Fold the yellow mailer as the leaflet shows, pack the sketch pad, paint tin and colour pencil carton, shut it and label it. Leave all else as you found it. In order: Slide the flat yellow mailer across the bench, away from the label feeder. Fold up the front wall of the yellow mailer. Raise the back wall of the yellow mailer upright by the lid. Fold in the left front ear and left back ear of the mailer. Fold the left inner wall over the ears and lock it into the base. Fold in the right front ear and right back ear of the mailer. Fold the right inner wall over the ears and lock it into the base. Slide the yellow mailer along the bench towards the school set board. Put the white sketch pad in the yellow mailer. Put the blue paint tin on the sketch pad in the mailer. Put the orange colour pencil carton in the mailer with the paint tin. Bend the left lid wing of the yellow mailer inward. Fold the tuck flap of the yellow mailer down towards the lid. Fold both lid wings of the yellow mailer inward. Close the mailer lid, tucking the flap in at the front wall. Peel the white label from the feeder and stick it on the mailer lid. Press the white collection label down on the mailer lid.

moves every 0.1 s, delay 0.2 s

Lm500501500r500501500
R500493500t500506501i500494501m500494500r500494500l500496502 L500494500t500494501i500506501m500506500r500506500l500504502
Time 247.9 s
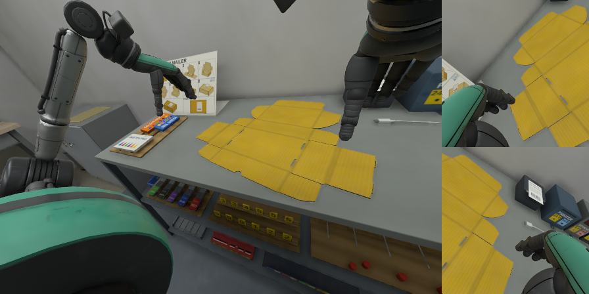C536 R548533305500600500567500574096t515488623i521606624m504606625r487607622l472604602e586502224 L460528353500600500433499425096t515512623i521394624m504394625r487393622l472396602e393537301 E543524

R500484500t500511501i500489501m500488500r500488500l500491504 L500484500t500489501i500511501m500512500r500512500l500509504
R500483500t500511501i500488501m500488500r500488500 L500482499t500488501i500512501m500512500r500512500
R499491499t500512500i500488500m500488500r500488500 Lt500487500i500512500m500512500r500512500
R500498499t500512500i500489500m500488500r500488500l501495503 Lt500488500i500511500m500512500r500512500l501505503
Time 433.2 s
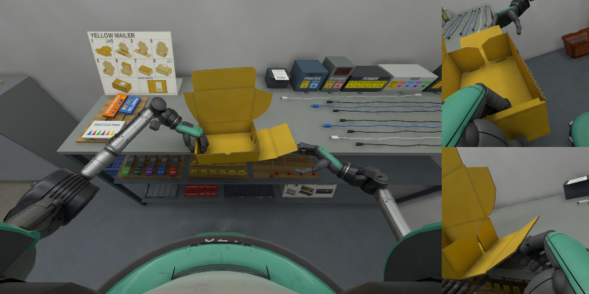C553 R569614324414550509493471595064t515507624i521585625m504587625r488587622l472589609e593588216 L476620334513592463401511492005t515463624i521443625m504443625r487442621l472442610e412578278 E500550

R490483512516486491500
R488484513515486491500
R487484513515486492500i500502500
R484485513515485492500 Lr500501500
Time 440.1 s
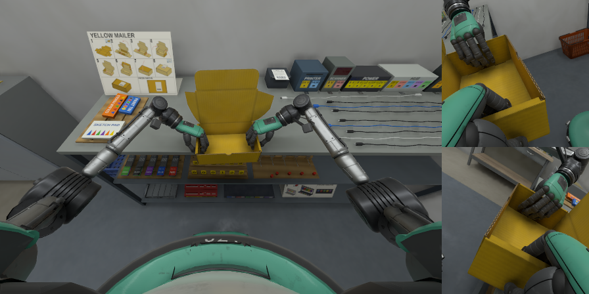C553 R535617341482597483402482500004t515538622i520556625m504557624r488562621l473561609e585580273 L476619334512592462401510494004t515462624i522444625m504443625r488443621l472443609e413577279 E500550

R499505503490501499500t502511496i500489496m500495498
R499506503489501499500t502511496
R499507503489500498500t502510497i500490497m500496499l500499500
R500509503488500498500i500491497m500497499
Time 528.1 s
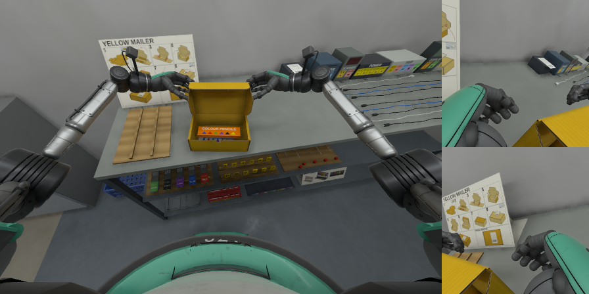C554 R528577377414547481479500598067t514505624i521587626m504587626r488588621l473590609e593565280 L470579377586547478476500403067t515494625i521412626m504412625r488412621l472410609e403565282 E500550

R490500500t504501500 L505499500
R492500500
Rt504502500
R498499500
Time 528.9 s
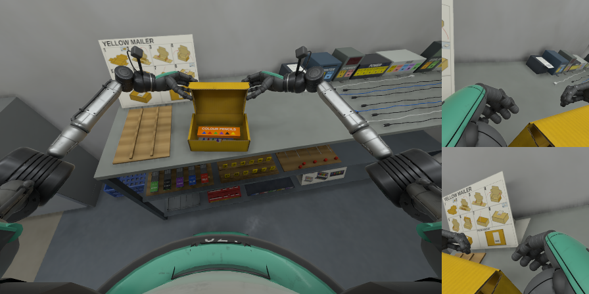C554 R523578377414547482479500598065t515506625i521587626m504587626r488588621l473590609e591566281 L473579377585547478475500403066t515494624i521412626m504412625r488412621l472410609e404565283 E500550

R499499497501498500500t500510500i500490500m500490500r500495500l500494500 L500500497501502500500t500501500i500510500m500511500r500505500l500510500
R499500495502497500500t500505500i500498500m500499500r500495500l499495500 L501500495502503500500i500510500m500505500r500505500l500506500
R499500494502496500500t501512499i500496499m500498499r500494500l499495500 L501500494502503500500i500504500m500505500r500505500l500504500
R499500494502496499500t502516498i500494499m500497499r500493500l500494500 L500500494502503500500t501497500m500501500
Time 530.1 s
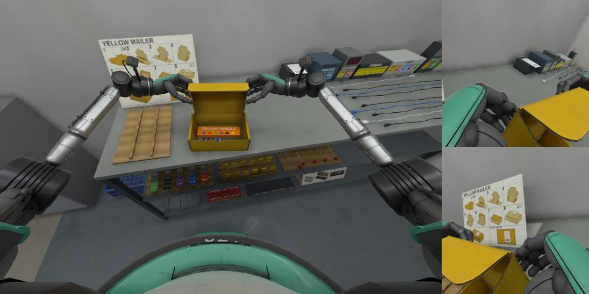C554 R523579370416551481469485594046t515516624i521577625m504577625r488577621l473579609e593569277 L473580370583551478466515407042t515484624i521427625m504427625r488430621l473427610e403568279 E500550

R500507482519500500500t501502500r500498500l500498500 L500507482519500500500t500499500i500499500
R500508483519500500500t501507500i500497500m500499500r500495500l500495500 L500509482519500499500
R500510483519500500500t500511499i500495500m500498500 L500510483519501499500
R500511483519500500500t500511499 L500511484519501499500
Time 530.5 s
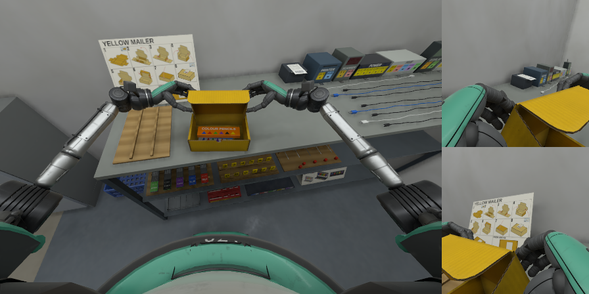C554 R523581363417555495469460586048t515514624i521578625m504577625r488576621l473578609e597574267 L472583363583555492466539415045t515483624i521422625m504423625r488423621l473421610e398574269 E500550

R500512484519500500500t500508499i500494500m500498500r500498500l500498500 L500512485519500500500i500502500
R500513487518500500500t501503500m500498500r500497500l500498500 L500513487519500500500
R500515489518500500500t501500500i500495499 L500514489519500499500
R500517491519500500500t500499500i500497499 L499516491519500499500i500502500
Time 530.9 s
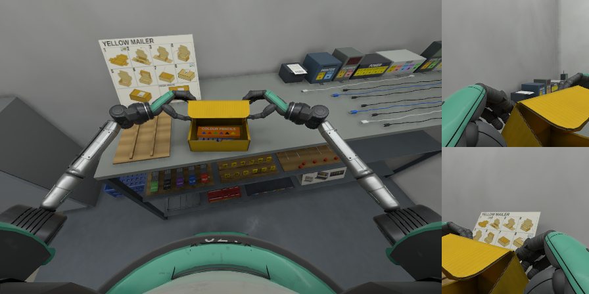C553 R523585357417555510469439573038t515522624i521577626m504575625r488572621l473573609e595582258 L472587358583555507466561428045t515483624i521422625m504423625r488423621l473421609e400582260 E500550

R500519492519500500500t500499500m500501500 L500518492519500500500
R500515494514500500500t500498500i500499500 L500513495514500500500i500502500
R500508497507500500500 L501507498507500500500
hold
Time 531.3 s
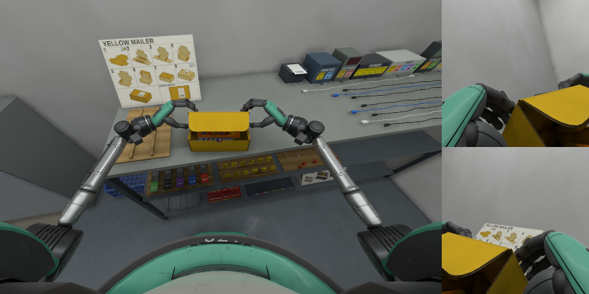C553 R523591354417551524469422555039t515521624i521576625m504574625r488570621l473572609e588590250 L472593354584550521467578447045t515483624i521423625m504423625r488423621l473421609e407589253 E500550

hold
Rt500499500
R500500501499500501500r500501500 L500500500
R505498501498501502500t500495501i500503501m500505501r500506501l500503501 L498500499e496498499
R510496501496501503500t500488501i500511501m500512501r500514501l500515501 L496500499t499500500
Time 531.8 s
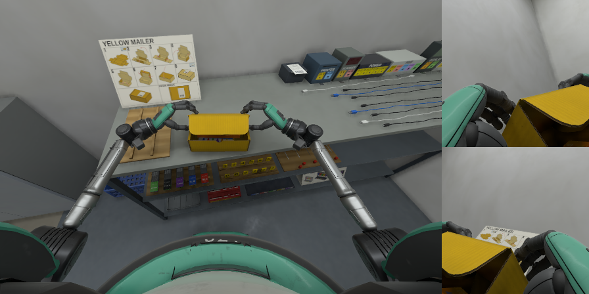C553 R523592354417550526468421552041t515519624i521576625m504575625r488570621l473572609e585592249 L472594354584550523467579449045t515483624i521423625m504423625r488423621l473421609e409591252 E500550

R513494501495501504500t500484500i500514500m500516500r500520500l500518499 L495499498500499500500
R513494500495502504500t501486499i500511499r500516499 L495499498
R511493498493503502500t501493499l500506498e513494493
R508492495491505500500t500498500e520491491 Lt501500500
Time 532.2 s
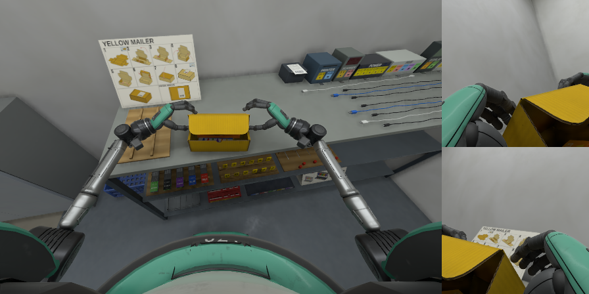C553 R526591354416548524472422556063t514508625i521586626m504586626r488584622l472587610e586591248 L470594354584550523467579449045t514483624i521423626m504423625r488423621l473421609e408590251 E500550

R504491491488506497500r500501500l499505498e530484488
R500491488485507495500 Li500503499
R498489487483508494500
R497489487483508494500 Lt502500500
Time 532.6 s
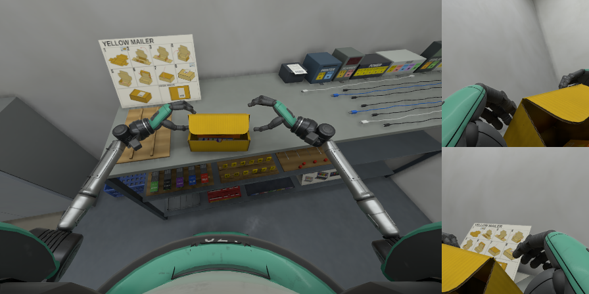C554 R530589352417550523476430567075t515502624i521592625m504592625r488592621l472592608e594588245 L470594354584550523467579449045t514483624i521422626m504423625r488423621l473421609e408590251 E500550

R497490487484508495500
R497490488485507495500
R493492491487506495500 Lt502499500i500503500
R487492495489506495500e503489510
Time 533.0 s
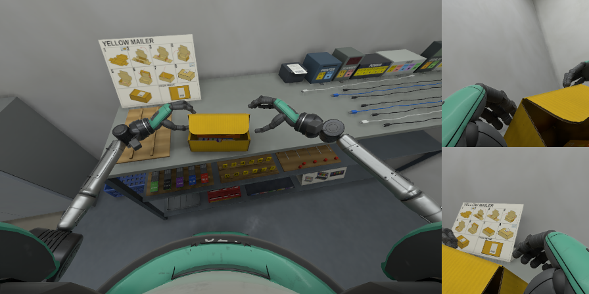C554 R529585347424562519480449584075t515502624i521592625m504592625r488593621l473591609e612570245 L470594354584550523467579449046t515484624i521423625m504423625r488423621l473421609e408590251 E500550

R482493499490507495500
R479492501489508493500
R475491503487509491500 Li500504500
R471493502489509491500
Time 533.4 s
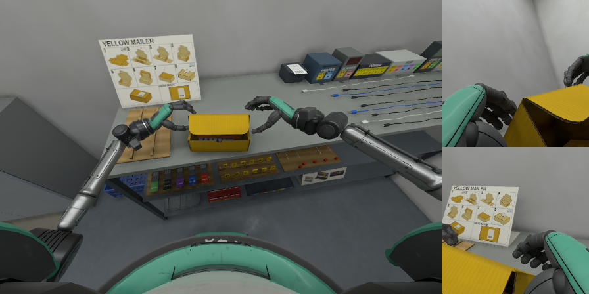C553 R525583344430570515484465592075t515502624i521592625m504592625r488593621l473591609e615562249 L470594354584550523467579449046t515484624i521423625m504423625r488423621l473421609e408590251 E500550

R467498500495508491500
R466504498499507490500
R465505498501506490500
R473503499501505493500
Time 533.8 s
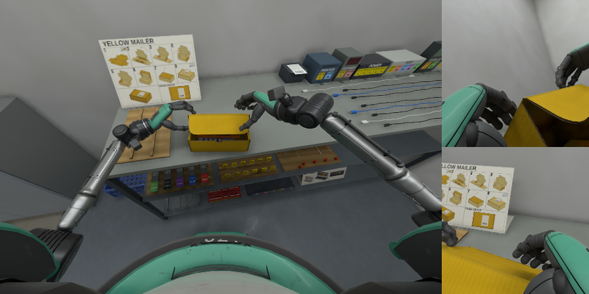C554 R514581345441580512492479598075t515502624i521592625m504592625r488593621l473591609e605572259 L470594354584550523467579449045t516484624i521423626m504423625r488423621l473421609e408590251 E500550

Lt500499500
R497500499
R501500499
hold
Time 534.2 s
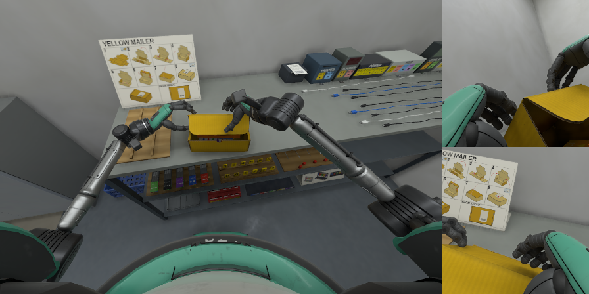C553 R504583345450585517497479598075t515502624i521592625m504592625r488593621l473591609e594578266 L470594354584550523467579449045t516483624i521423626m504423625r488423621l473421609e408590251 E500550

hold
Rt500501500i500499500r500499500l499500500
R500503501503500500500t500507500i500493500m500494500r500493500l500494501
R500506502506500500500t500512500i500488500m500488500r500488500l500489500
R500508502507500500500t500512500i500488500m500488500r500488500
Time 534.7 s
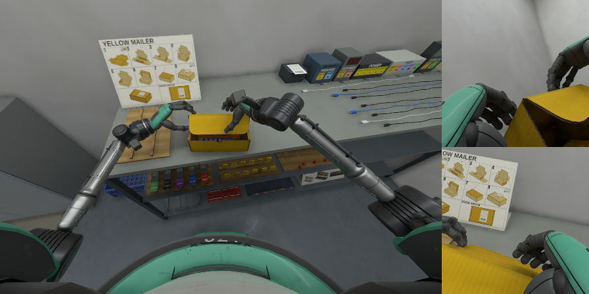C553 R504583344450585517497479598075t515502624i521591625m504592625r488592621l473590609e594578266 L470594354584550523467579449045t515483624i521423626m504423625r488423621l473421609e408590251 E500550

R501508502507500500500t500511500i500488500m500488500r500488500l499495498 Li500504499
R501508502507500500500t500510500i500495500m500495500r500501500l499509499
R501507501508500500500t500503500i500496500m500495500 L500500500
R501506501508500500500t500499500i500499500m500499500r499500500l500504500 Lt500498500i500499500
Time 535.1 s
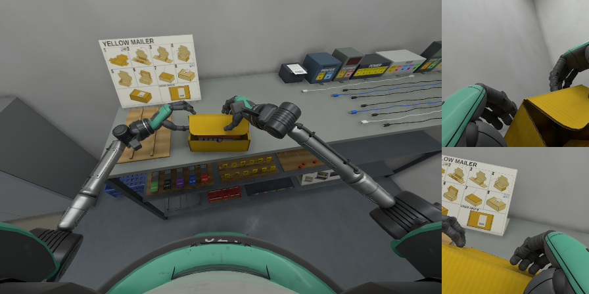C553 R504585346450583524497471596049t515514624i521577625m504578625r488579621l473578609e595580263 L470594354584550523467579449044t515483624i521425625m504423625r488423621l473421609e408590251 E500550

R501505501507500500500t500505499i499496499m500497499r500499500l500499500 Li500498500
R500504502507500500500m500499499l500499500 Li500497500
R500504502507500500500t499507499i500496500m500497500r500499500l500499500
R501504501507500500500r500499500 Lt500499500
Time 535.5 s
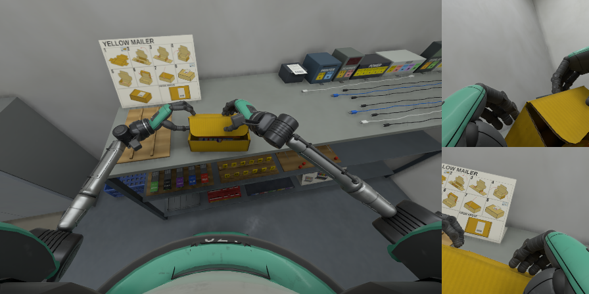C553 R504587346450580532496461592042t516517624i521573625m504575625r487580622l473586609e595582259 L470594354584550523467579449044t515483624i521425625m504423625r488423621l473421609e408590251 E500550

R501504501507500500500m500497500
R501508499508501500500t499505500i500497500m500497500r500499500
R501512496508501500500m500496499e499508483 L499499501
R501515494507500500500t499505499i500496499 L493497500t501499500
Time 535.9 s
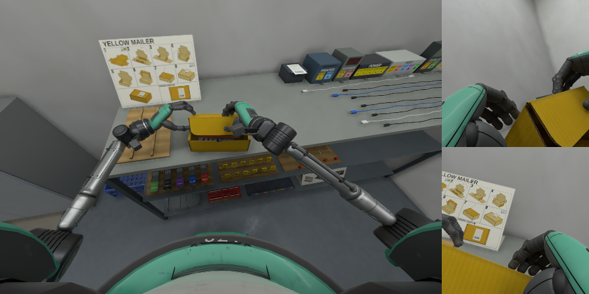C553 R504588347450577540496451587037t516520624i521570625m504574625r487579622l473585609e595584255 L470594354584550523467579449045t515483624i521423625m504423625r488423621l473421609e408590251 E500550

R501516494507500500500i500497499r500499500 L485494500i500500501
R501516495506500500500 L480492500t501500500
R501515495505501500500t500502500i499499500m499498500 L479491500t500501500
R501510497t500501500i499500500 L480492500
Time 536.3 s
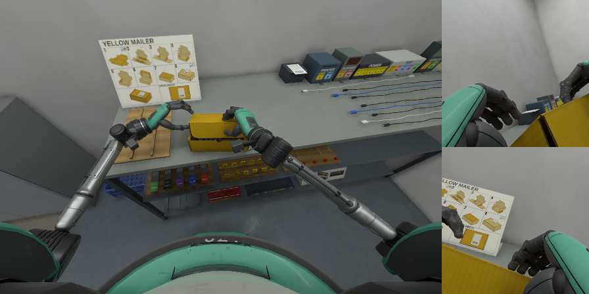C553 R504592345450572548496442581034t516521624i521568625m505572625r487578622l473585609e594587248 L467593353584550523467579449044t515482624i521423625m504423625r488423621l473421609e406590250 E500550

Rt500500501m499499500 L481493500
Ri500501500 L488495500
Rt500499500
hold
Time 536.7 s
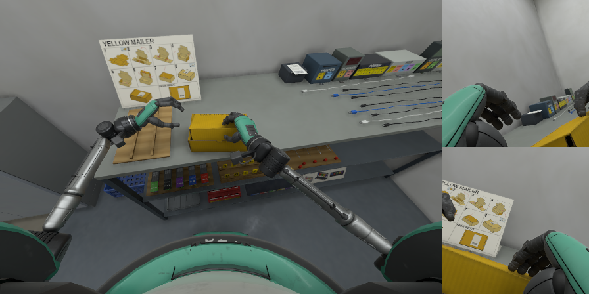C553 R504596343450569552496438578035t515521624i521568625m504573625r487578622l473585609e592589243 L459590354584550523467579449045t515483624i521423626m504423625r488423621l473421609e403588250 E500550

Ri500501500 L500500501
Rt499500500
R500501499495500500500m500499500
R500502496488500500500t500501500i500499500m500500501
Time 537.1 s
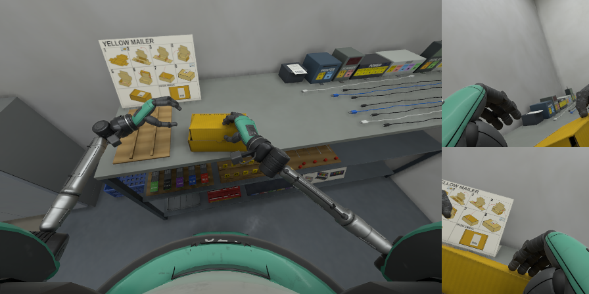C553 R504596343450569552496438579037t516519624i521570625m504573625r487578622l473585609e592589243 L457589354584550523467579449045t515483624i521423626m504423625r488423621l473421609e403588250 E500550

R499504492483500499500t500499500i500501500m500501500r500501500l500501500
R497506489483501496500t501498500i500502500m500500499r500502500l500502500
R495509489486502494500t500497500i500503500m500500499r500503500l500503500
R494511490489503493500t500496500i500503500m500500499r500503500l501501500
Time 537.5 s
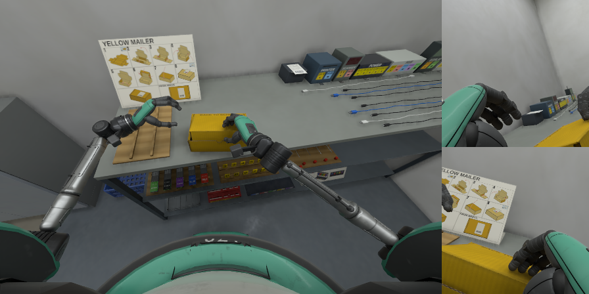C554 R504597341451577540496452587039t515519624i521570625m504577626r487579622l473585609e595586247 L457589354584550523467579449045t515483624i521423626m504423625r488423621l473421609e403588250 E500550

R494513492491503494500t500491500i500511500m500507499r500508500l500504499
R495514494492502494500t500489500i500514500m500511499r500511500l500506498e492502509
R496512496494501495500t500492500m500511500r500511499l500505499
R498507499i500505500m500505500r500508499l500501500
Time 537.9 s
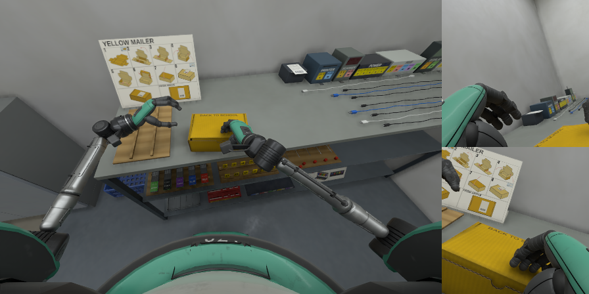C553 R502602337459586530496465594053t515512624i521578625m504582625r487587622l473589609e592587251 L457589354584550523467579449045t515483624i521423626m504423625r488423621l473421609e403588250 E500550

Rm500500501
Rm500498501r500498501
Rm500498501r500494501l500498501
R501497501t500503500i500496500m500497500r500496501l500495501 L502499501500501502500t500497500i500504500m500502500r500503500l500501500
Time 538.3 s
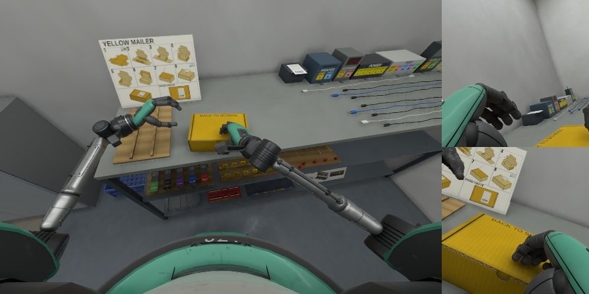C553 R502604336462589527496469595066t515506624i521586625m504589625r487596621l473592608e591587253 L457589354584550523467579449045t515483624i521423626m504423625r488423621l473421609e403588250 E500550

R505478504501501499500t500509500i500491500m500492500r500492500l500489501 L510497505501506510500t500495500i500506500m500505500r500505500l500504500
R512457509504503499500t500512500i500487500m500488500r500488500l499488500 L520495510503513519500t500495500
R524452516507505497500t500511500i500488500m500488500r500488500l499489500 L525494513503516524500t500499500i500501500m500501500r500504500l500504500
R535462523510507495500t500510500i500496500m500488500r500488500l500495500 L526495514503517526500t500494499i500504499m500501500l500503500e496471546
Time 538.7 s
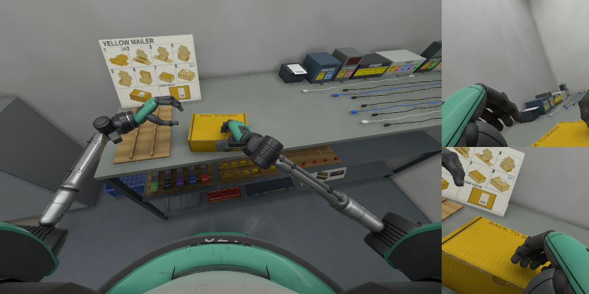C553 R503599337463589529496468595055t515512624i521580625m504583625r487588622l473583610e591587254 L460589355580556519458577452038t515480624i521428626m504427625r488426621l473424609e402586252 E500550

R544477528512508494500t500502500i500496500m500495500r500488500l500495500e521485499 L527495513503517527500t500499500i500501500m500502500l500501500e502470547
R549489532514509494500t500502500m500496500r500495500e522486492 L526495513504517526500t500497500i500503500m500501500l500501500e510470546
R553497534515510493500t500499500i500501500m500499500r500496500l500497500e519489487 L527495512504517526500t500492498i500504499m500502499
R553501534516510492500t500506499i500498500m500498500e513494486 L528495512504517526500t500501500i500499500m500501500
